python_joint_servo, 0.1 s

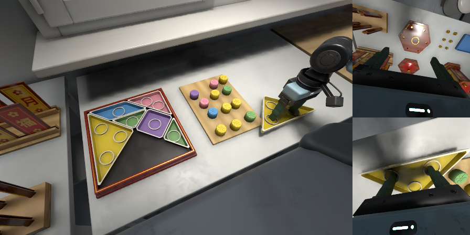R joints 101 93 -81 114 91 -79 20, 367 -489 22, -7 7 -100, -1 100 7, 84. L joints 35 113 12 89 114 -102 4, 405 561 308, 0 0 -100, 0 100 0, 110. Torso joints 306. Base. Head -23 55. Camera 212 -28 455, 53 -22 -82, -39 -92 0
right.servo_j([1.759, 1.629, -1.409, 1.994, 1.588, -1.383, 0.343])
right.gripper.move(0.084)
left.servo_j([0.611, 1.979, 0.205, 1.561, 1.987, -1.788, 0.073])
left.gripper.move(0.110)
torso.move(0.306)
base.move(0.000, 0.000, 0.000)
head.move(-0.401, 0.958)

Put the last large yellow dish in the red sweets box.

right.gripper.move(0.064)
head.move(-0.399, 0.958)
